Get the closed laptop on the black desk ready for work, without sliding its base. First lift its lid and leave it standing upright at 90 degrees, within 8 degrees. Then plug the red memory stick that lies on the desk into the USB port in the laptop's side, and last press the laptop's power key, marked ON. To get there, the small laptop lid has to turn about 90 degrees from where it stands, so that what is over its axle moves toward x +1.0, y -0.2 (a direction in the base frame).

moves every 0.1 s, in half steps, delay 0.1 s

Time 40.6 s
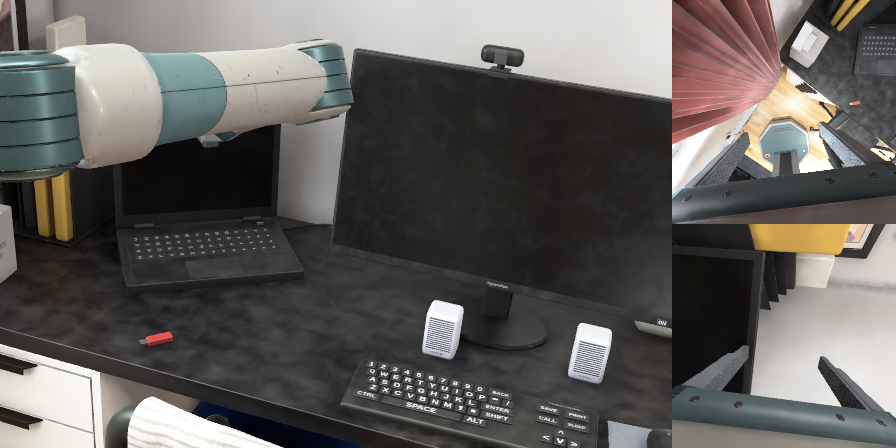C526 R446637667472518594495402518128e499587535 L346600533500600500590500544128e282517479

R510492450
R517494420496496501500
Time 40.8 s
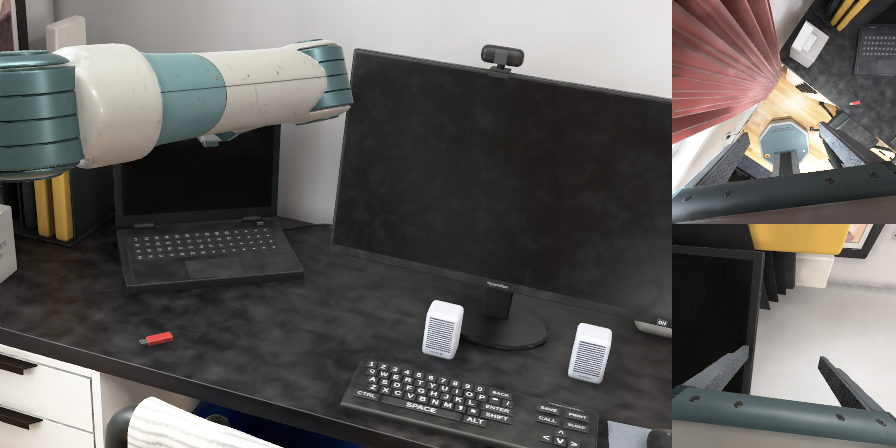C526 R446637666472518594495402518128e501586533 L346600533500600500590500544128e282517479

R519498398488490501460
R514510389480480503460
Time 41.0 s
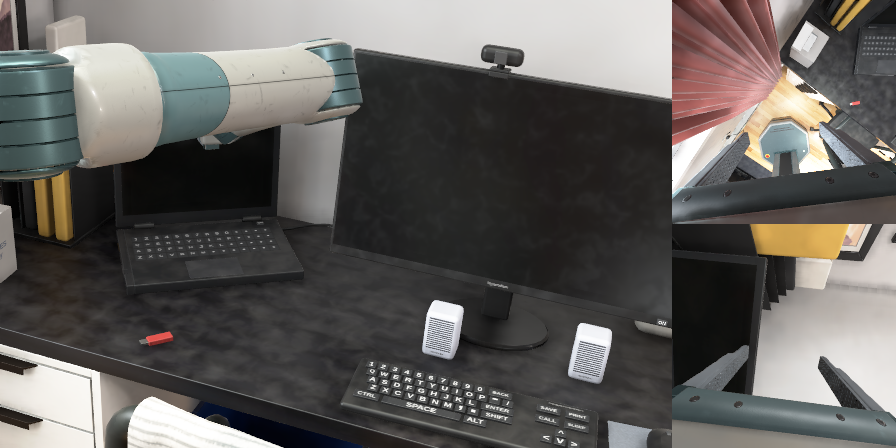C526 R447637660471519594495402519128e506584529 L346600533500600500590500544128e282517479

R506524388473474500460
R497536390467468500460
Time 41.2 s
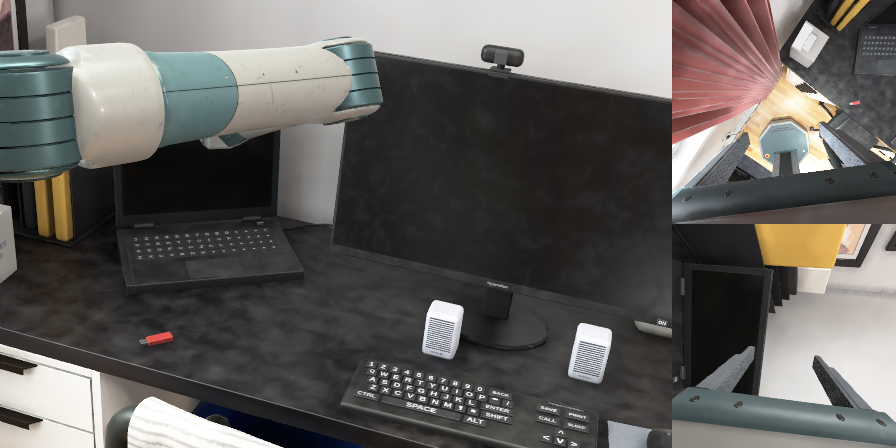C526 R449638651467524591494403524088e512582523 L346600533500600500590500544128e282517479

R493544390466466498465
R490548387465466496500
